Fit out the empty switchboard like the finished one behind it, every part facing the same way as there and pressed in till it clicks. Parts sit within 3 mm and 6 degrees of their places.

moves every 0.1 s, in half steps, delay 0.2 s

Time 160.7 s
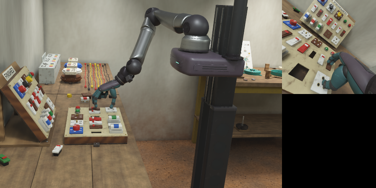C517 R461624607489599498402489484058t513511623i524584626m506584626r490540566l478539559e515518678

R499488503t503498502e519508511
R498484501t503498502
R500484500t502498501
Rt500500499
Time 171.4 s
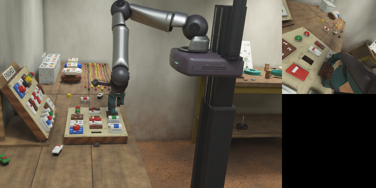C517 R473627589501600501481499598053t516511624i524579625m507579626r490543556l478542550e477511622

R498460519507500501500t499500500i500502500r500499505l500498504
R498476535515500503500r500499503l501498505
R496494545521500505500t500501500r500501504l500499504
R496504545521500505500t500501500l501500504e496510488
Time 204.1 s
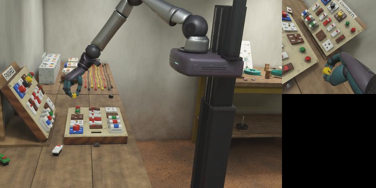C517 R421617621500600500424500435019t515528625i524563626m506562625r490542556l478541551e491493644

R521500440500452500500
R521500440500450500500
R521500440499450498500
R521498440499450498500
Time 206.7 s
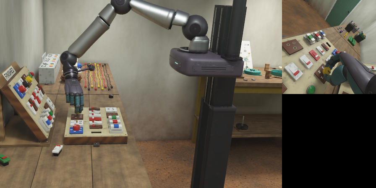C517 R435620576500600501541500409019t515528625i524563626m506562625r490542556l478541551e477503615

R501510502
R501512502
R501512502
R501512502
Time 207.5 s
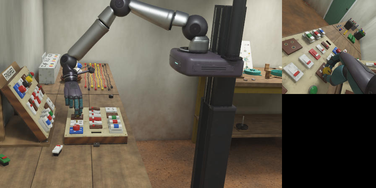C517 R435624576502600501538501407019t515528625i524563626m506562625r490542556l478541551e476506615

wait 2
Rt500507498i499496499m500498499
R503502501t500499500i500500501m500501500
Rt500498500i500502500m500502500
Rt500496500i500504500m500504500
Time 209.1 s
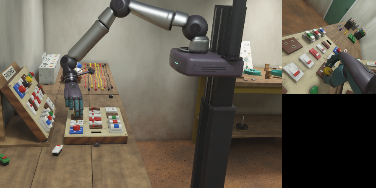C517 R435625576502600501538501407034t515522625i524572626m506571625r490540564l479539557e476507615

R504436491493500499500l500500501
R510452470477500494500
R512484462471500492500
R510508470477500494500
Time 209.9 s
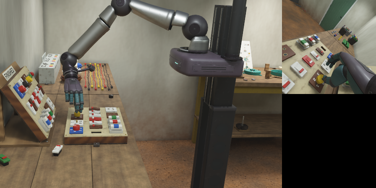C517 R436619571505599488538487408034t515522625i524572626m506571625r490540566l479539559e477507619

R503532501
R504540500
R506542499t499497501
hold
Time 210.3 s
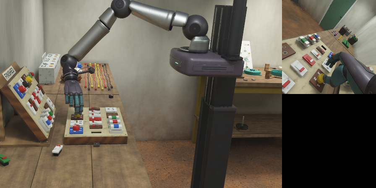C517 R435620571504599488537488408031t516526623i524572626m506571625r490540566l479539559e477509618

R509524495t498493502e498516496
R511498495t497492503e500496496
R509484495t497491503e502488499
R507484496t497491502
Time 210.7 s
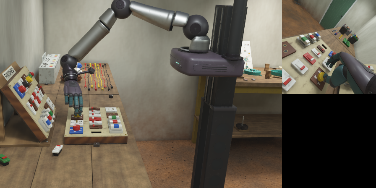C517 R435621571504599489537489408030t516527623i524572626m506571625r490540566l479539559e477508617

R504488500496500497500t498493501
Rt501500500
Rt501504499
Rt501504499
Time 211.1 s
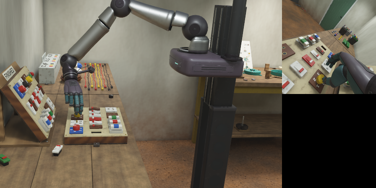C517 R436619570505599488538487408039t513518625i524572626m506571625r490540566l479539559e477507617

R503498505t501497499i500505499m500505500
R508496534501504502500t501493500i500508500m500508500
R516496566501510502500i500507500m500507500
R522498601503516501500t500496500
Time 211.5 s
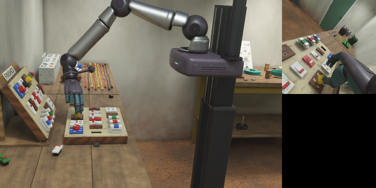C517 R437619573505599488537487408046t515516624i524578626m506577625r490540566l479539559e477506618

R527500623503522501500
R530504633504524500500
R530506637505526502500
R532508637505526502500
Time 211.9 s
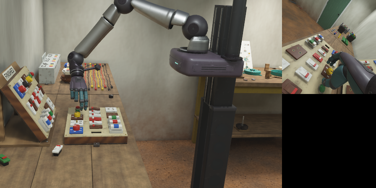C517 R440619589503599489527488405051t515514624i524580626m506579625r490540566l479539559e481502630

R532508637505526502500e536486571
R532506637504526500500e537490569
R530506637504526500500e537494564
R530508637504526500500e540498565
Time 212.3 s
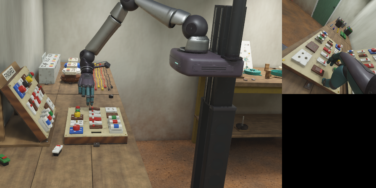C517 R445620612501600491513491401051t515514624i524580626m506580625r490540566l479539559e488499643

R532508637504526500500e541502562
R532506637504526500500e540506560
R531506635504526500500
R529506636504526500500
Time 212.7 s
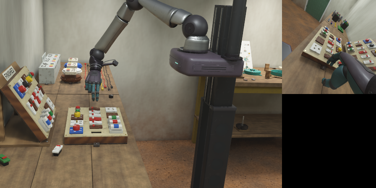C517 R450621637500600493496493400051t515514624i524580626m506580625r490540566l479539559e494499653

R529508636506526499500
R531508635506526499500
R531506635506524499500
R531508635504526500500
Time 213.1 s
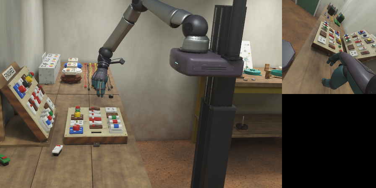C517 R454623657500600496483496401051t515514624i524580626m506580625r490540566l479539559e501501662

R531508635504526500500
R530512629504524500500e530540536
R528514616504522500500
R521518590504518500500
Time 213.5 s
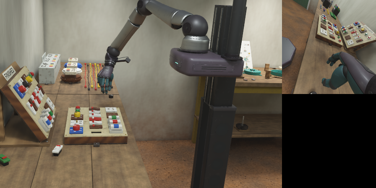C517 R459624679500600498469498405051t515514624i524580626m506580625r490540566l479539559e508507670

R514518562504514498500
R508514534
hold
hold
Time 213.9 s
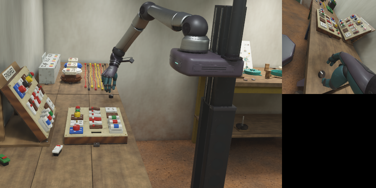C517 R462627692500600500461500408051t515514624i524580626m506580625r490540566l479539559e510513673

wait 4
R503498496
R502498495
hold
hold
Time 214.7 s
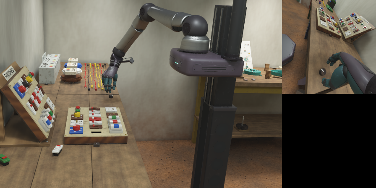C517 R462628692501600500461500408051t515514624i524580626m506580625r490540566l479539559e510513673

hold
R504514498t500506500i500495500m500495500
R504528498501498502500
R504540498t500506500i500495500m500495500
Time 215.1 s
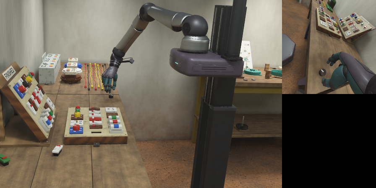C517 R462629692501600500461500408045t515517624i524577626m506577625r490540566l479539559e510513673

R502540499t500504500i500494500m500495500
R504534498t500504500i500494500m500495500
R502522499t500504500i500494500m500495500
R502512499t500504500i500494500m500495500
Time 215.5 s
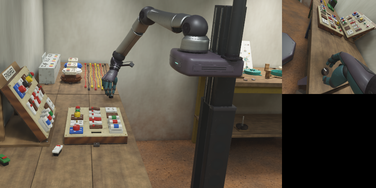C517 R462634692500600500462500408034t515522624i524571626m506571625r490540566l479539559e510519674

R502504499t500504500i500494500m500495500
Rt500504500i500494500m500495500
Rt500505500i500494500m500495500
Rt499500500i500499500m500495500
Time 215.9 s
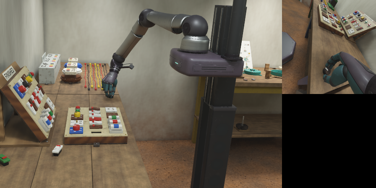C517 R462636692500600500462500408023t515526625i524563626m506564625r490540566l479539559e510521674

Rm500495500
Rt500506499i499496499m500499499
Rt501513497i499493498m500498498r500500498l500501498
Rr500500497l501500497
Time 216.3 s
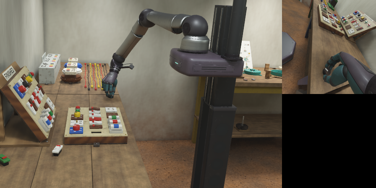C517 R462636692500600501462500408022t515525625i524562626m506561626r490540566l479539559e510521674

R501490497m500496498r500500497l501501497
R501458493i499493498r500500497l501501497
R498422483r500500497
R494402454t502511498r500500497l500500498
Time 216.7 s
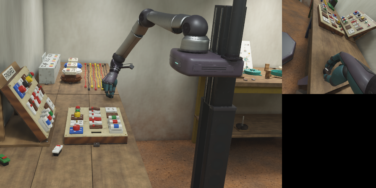C517 R462635691500600500462500408019t514528624i524562626m506562625r490540562l479540556e510519674

R489404422i498493498r500500497l500500498
R484426389t503511497l500500498
R478452370t502512497r500501498l500501498e482416455
R479476358t502512497i499492498e476436454
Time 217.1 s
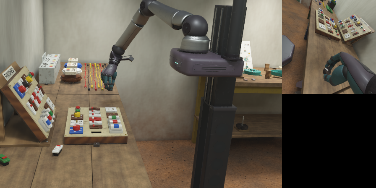C517 R460620682500600501462501408019t515528625i524562626m506562625r490540559l479540553e510502670

R477488354498500501500m500495499r500501498l500501499e474450453
R480496355r499501499l500501499
R478496356m500495498r499501499
R479498354t502513497r499501499
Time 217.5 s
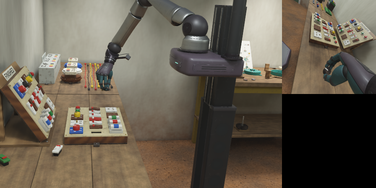C517 R456617659500600500462500408019t515528624i524562626m506562625r490541557l478541551e506492662

R479498354i498491497r500502499
R479498354
R477498354e465488448
R478498356t502514496
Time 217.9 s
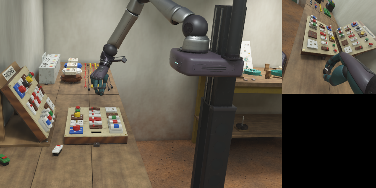C517 R451617632500600500462500408019t515527625i524561626m507561625r490543556l478542551e501489656

R478498356
R478498361500502500500
R481498370500508500500
R486498399500522500500
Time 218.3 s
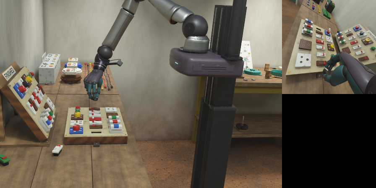C517 R448617612500600500461500408019t515528624i524561626m507561625r490543556l478542551e495488647

R491498430500536500500
R495498455498546501500
R496498466498550501500
R497500468498550501500
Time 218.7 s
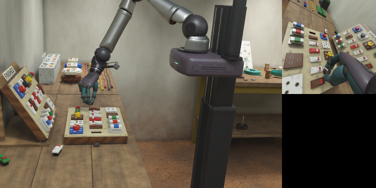C517 R445617598500600501447501415019t515528624i524561626m507561625r490543556l478542551e494489646

R497498468501550502500
R497498468501550502500e548624608
R495496469501550502500e544634590
R493494470500550500500e530624559
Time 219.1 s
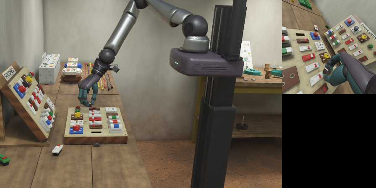C517 R445618592500600500423500436019t515528624i524561626m507561625r490543556l478542551e500502662

R493496470501552502500e513612529
R494496467501552502500e498594510
R494498467501552502500e487580493
R494498467501552502500e478572480
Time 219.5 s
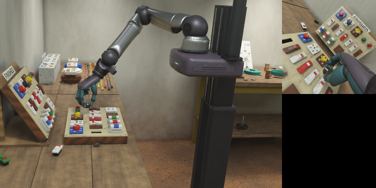C517 R443617587500600500410500457019t515528624i524561626m507561625r490543556l478542551e503521669

R496500466500550500500
R496498466500550500500
R499500467500550500500
R496498466501550502500e459544447
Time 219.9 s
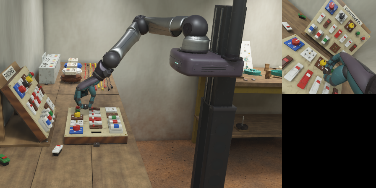C517 R442617582500600500401500484019t515528624i524561626m506561625r490543556l478542551e499532665

R496500466501550502500e459544442
R496500466500550500500e459540438
R497500468500552500500e460538435
R497500468500552500500e462534434
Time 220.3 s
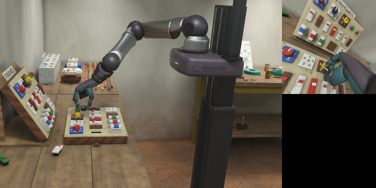C517 R441617576500600500401500513019t515528624i524561626m507561625r490543556l478542551e493538656

R496500466502550499500e464536429
R496500466502550499500
R498500465502550499500
R497500468501550502500
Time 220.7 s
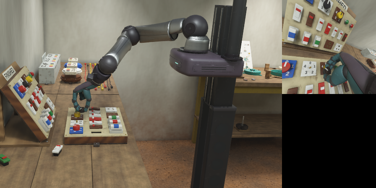C517 R440617571501600500409501541019t515528624i524561626m507561625r490543556l478542551e487544645

R497502468500550500500
R497502468500550500500e481532427
R497502468500550500500e483534423
R497504468500550500500e483524423
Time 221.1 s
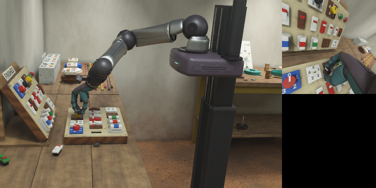C517 R439618565501600500426500568019t515528624i524561626m507561625r490543556l478542551e483548634

R497506468500550500500e479500423
R497510472500550500500e477484424
R499510476501546502500e480480430
R499508485501532502500e487484453
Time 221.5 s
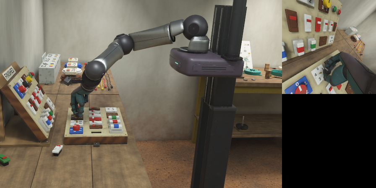C517 R439619560501600500445500584019t515528624i524562626m507561625r490543556l478542551e479550622

Rm499496499
hold
hold
hold
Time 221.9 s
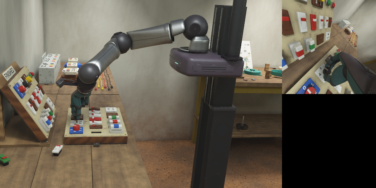C517 R438620558500600500458500591019t515528624i524562626m506562625r490543556l478542551e478548616

hold
hold
R502500504
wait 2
R502500504498504505500
R502502504494510514500e497488504
R503506505494512519500
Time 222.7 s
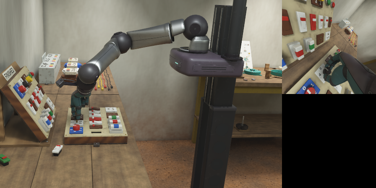C517 R438620558500600500458500591019t515528624i524562626m506562625r490543556l478542551e478548616

R502508504e496486502
R502512504
R501512502499502503500
R501512502
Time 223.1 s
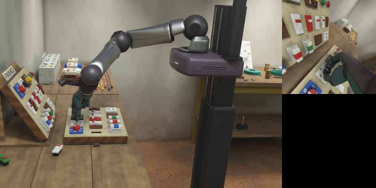C517 R438622559491600498463499593019t515528624i524562626m506562625r490543556l478542551e478547616

R501510502
R501510502
R503510501
R503508501
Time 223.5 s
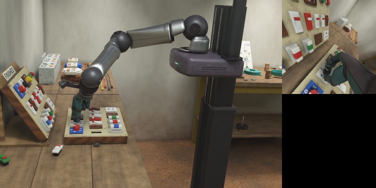C517 R438624559491600498463499593019t515528624i524562626m506562625r490543556l478542551e478547616

R503506501
Rt502513497i498490497m500497499
hold
hold
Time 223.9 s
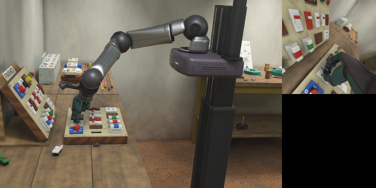C517 R438625559491600498463499593019t515528624i524562626m506561625r490543556l478542551e478548616

Rt501507499i499495499m500498500
R501502502t500501500i501500500m500499500
Rt500498500i500502500m500502500
Rt500496500i500504500m500505500
R503500501t500493500i500511500m500510500r500499502l500499501
Rt500493499i500508499m500511500r500496504l501497503
Rt500494499m501510500r500499505l500499504
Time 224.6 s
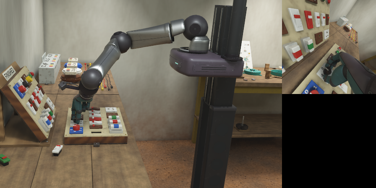C517 R438625559491600498463499593028t515524624i524567626m506566625r490543556l478542551e478548616

Rt501500500m501506500r500499503l500499503
Rt500503500i499500500m501500500r500500502l500501504
Rm500497500r500500502
Rt500502500r500500502
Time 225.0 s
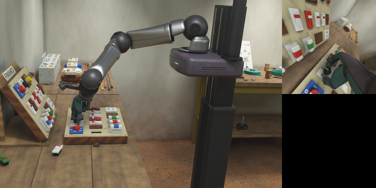C517 R438625559491600498463499593037t515521624i524572625m507574625r490541561l478540557e478548616

Rm500498500r500500502l500500501
R501480502r500500502
R501446502r500500502e490456503
R499432507504500498500r500500502l501499501e485432497
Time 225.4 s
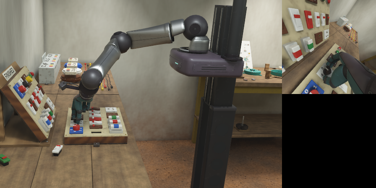C517 R438624559491600498463499593035t515522624i523572625m507572625r490541564l478540558e478547616

R497448517512500496500e484424486
R495478525520500494500e485436467
R492498529524502494500l500499501e489448461
R491506527522502495500e492464457
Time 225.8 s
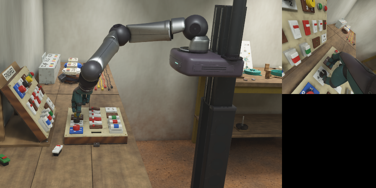C517 R438616561493600503463495593035t515522624i523572625m507572625r490541566l479539559e475537614

R496510518
R498514510
R502518504
R501524502
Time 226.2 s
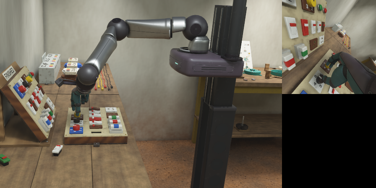C517 R436618564495599512464487592035t515522624i523572625m507572625r490541566l478539560e474532609

R501528502
R501532502
R502540504
R501540506502500499500t501498501
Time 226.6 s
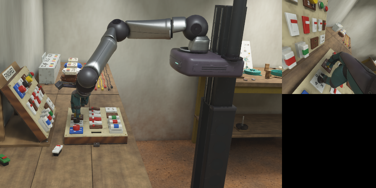C517 R436620564495599512463487592033t514524623i523572625m507572625r490541566l478539560e474534608

R502538508t502497502
R502522508t503495503
R502498508
R500484509t503494503
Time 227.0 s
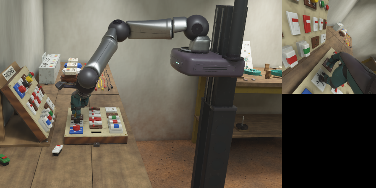C517 R437621563495599510463489592031t514526623i523572625m507572625r490541566l478539560e474534609

Rt503494503
R502488504t503495502
Rt500501500
Rt499503498
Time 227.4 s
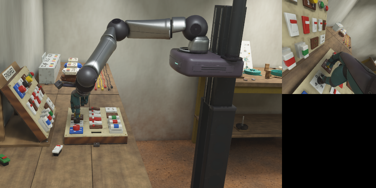C517 R436619564495599512463487592038t517519626i523572625m507572625r490541566l478539560e474533609

hold
R501496497500498500500t499497499i500504500m500504500
R499484480500490500500
R497470459497480499500e498488483
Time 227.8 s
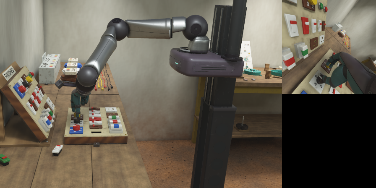C517 R436619564495599513463487592039t516520624i523574625m507574625r490541566l478539560e474532609

R496468435496468497500
R495476420495460498500
R493486412495454498500
R492492410495452498500
